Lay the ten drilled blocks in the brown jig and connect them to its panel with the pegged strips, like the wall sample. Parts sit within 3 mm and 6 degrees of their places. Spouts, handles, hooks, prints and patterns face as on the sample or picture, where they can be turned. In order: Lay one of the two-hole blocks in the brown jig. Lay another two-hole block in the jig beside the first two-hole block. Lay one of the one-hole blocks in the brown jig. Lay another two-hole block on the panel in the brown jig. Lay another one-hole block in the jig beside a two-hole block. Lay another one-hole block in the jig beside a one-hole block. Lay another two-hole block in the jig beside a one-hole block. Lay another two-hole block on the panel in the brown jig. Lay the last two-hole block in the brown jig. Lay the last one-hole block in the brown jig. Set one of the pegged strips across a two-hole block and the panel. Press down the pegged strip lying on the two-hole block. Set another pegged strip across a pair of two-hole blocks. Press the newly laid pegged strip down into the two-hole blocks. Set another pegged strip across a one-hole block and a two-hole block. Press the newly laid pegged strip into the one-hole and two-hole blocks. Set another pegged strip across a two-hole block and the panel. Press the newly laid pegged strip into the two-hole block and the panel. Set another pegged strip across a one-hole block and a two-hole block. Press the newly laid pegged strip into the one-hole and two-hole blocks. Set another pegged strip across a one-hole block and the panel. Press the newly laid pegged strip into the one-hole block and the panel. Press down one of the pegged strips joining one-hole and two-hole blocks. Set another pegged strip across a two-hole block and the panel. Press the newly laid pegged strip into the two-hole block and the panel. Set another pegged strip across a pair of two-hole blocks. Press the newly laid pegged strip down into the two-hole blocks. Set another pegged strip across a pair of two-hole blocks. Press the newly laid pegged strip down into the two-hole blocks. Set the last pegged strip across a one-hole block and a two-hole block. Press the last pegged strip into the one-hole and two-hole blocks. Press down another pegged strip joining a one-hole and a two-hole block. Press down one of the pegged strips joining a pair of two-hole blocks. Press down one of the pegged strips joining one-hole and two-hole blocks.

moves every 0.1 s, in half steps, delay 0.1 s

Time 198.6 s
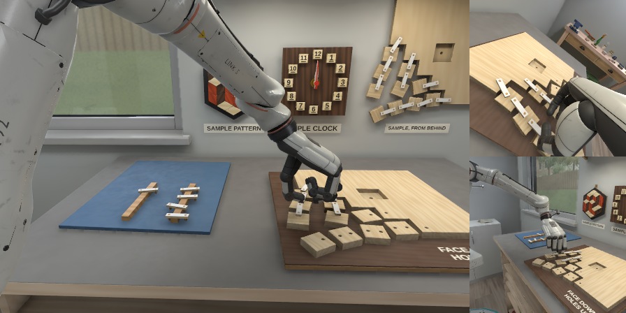C519 R541583406496600503600504499006t524547655i525587657m509562605r486557594l470556584e462475319

R417498509502464501500
R416498510502464501500
R419498510503464500500
R420498508502462501500
R417498509502462501500
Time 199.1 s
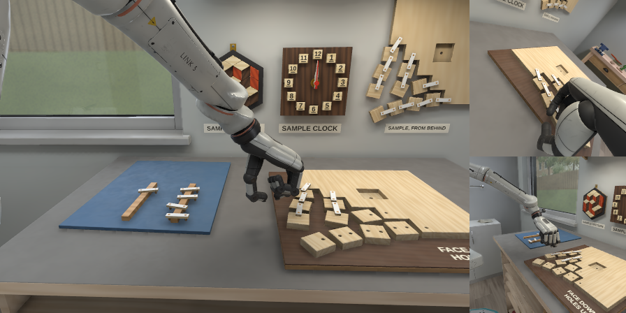C519 R519583409496600502594503533006t524547655i525587657m509562605r486557594l470556584e453470309

R419498510502464501500
R417500509502464501500
R419500510502462501500
R419498510502462501500
R419498510502464501500
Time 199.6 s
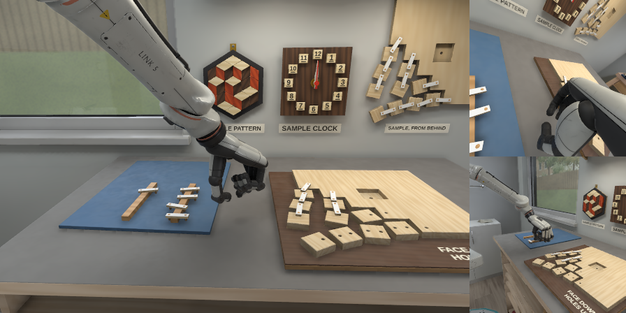C519 R494583412497600501575502567006t524547655i525587657m509562605r486557594l470556584e446467300

R419498510502464501500
R416500510502462501500
R419502510502462501500
R419504510502464501500
R423508511500466500500
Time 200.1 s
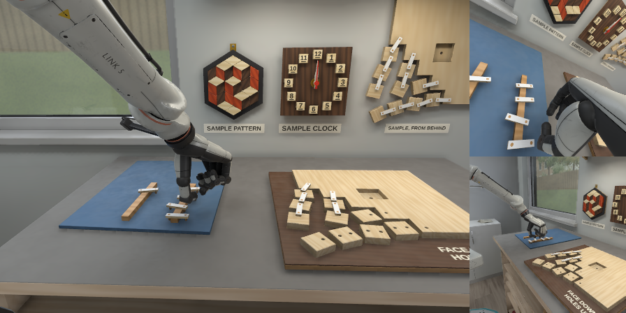C519 R472583414498600501548500588006t524547655i525587657m509562605r486557594l470556584e443466296

R443516508500472500500
R464522504502482501500
R483516502503490502500
R494504501
R500498500500500503500
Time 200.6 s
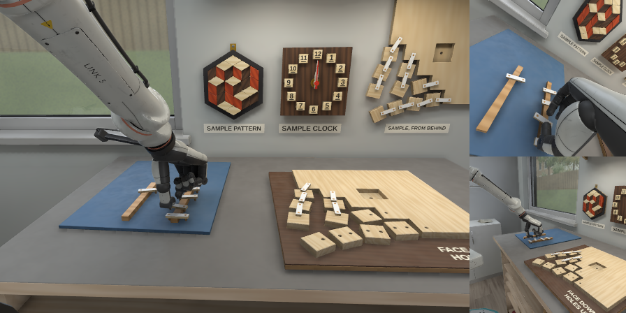C519 R461587416499600501530499595006t524547655i525587657m509562605r486557594l470556584e443466297

hold
hold
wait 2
R501500498
hold
hold
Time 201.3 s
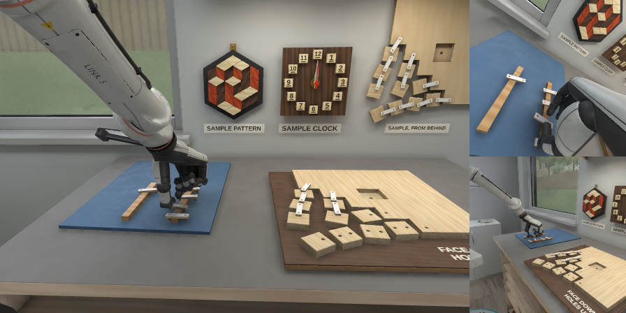C519 R461587416498600501530499595006t524547655i525587657m509562605r486557594l470556584e443466297

hold
R502506504
R505512509498502499500
R504516508
R500514503
R500510500
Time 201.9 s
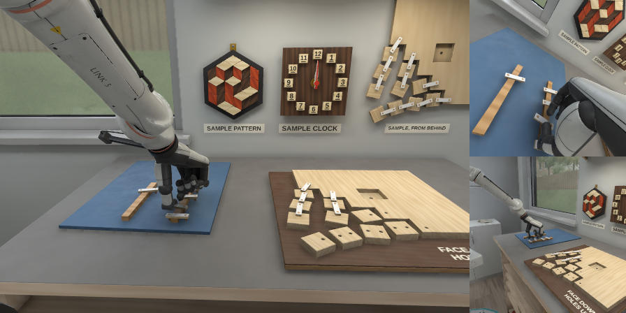C519 R462589418499600500531500595006t524547655i525587657m509562605r486557594l470556584e444467301

R501506498
R501502498
hold
hold
Rt500502500i500497500
Rt500505500i500495500
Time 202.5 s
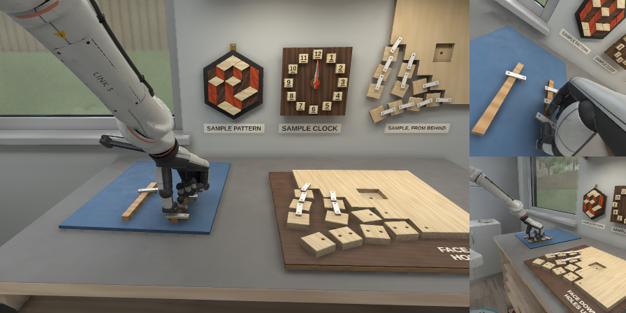C519 R462591418499600500531500595006t524547655i525587657m509562605r486557594l470556584e444467302

Ri501495500
Rt500504500i501495500
Rt500503500i501495500
Rt500503500i500495500
Rt500500499i500499499
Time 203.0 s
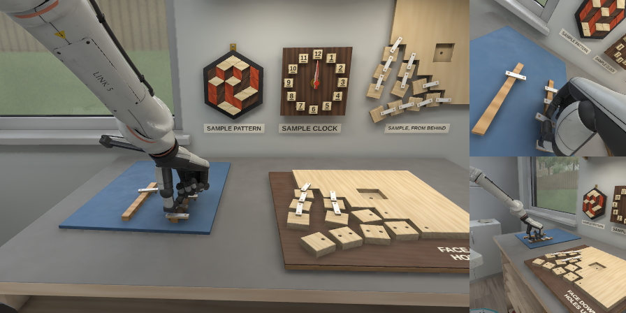C519 R462591418499600501531500595000t524551656i526580658m509562605r486557594l470556584e444467302

Rt501502497i501497497m500500498r500501498l500500499
Rt501505496i501495496m500499495r500500496l501500496
Rr500500496
Rt501506498i501494498m500500495r500500496l501501496
Rm500500495r500500496l501501496
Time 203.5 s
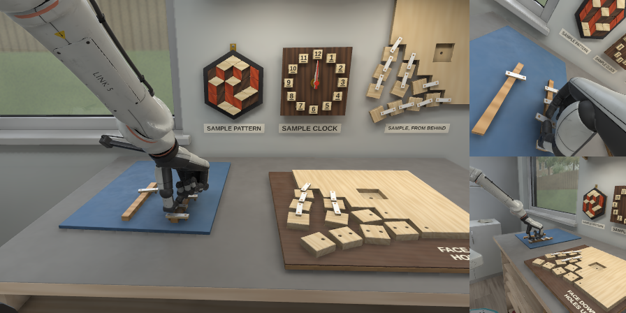C519 R462591418499600500531500595000t524551654i526580656m509561601r486557590l470556581e444467302

Rr500501496
Rm500500496r500501496l500501497
Rm500500496r500501496l500501497
R501496498
R501482498m500501496r500501496l500501497
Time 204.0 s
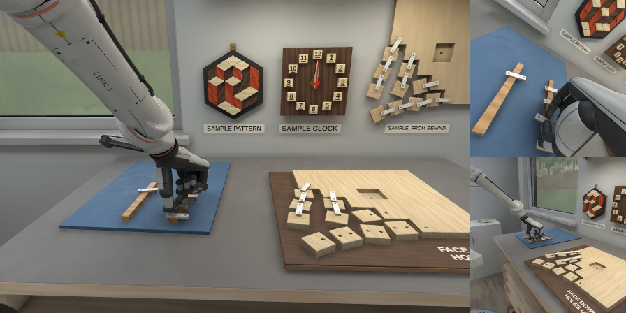C519 R462591418499600500531500595000t524551655i527579657m509561594r486558584l470558576e444467302

R507464498
R532452495
R562452492500498500500m500502498r499502498l500501499
R589464491500496500500
R601482488499494502500
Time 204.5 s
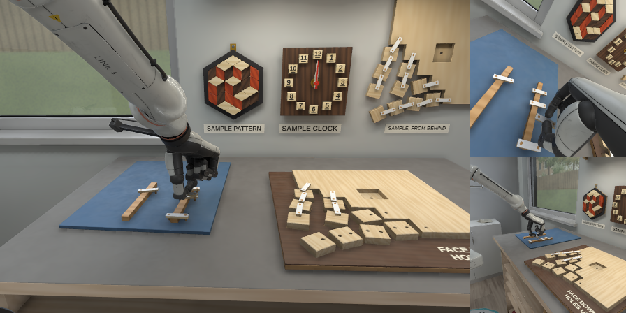C519 R474580416499600501530500595000t524551655i527579657m509564589r486560580l469559573e444466297

R608494488500492500500
R607500487500492500500
R605500486500492500500
R605500486501492498500
R605500486500492497500
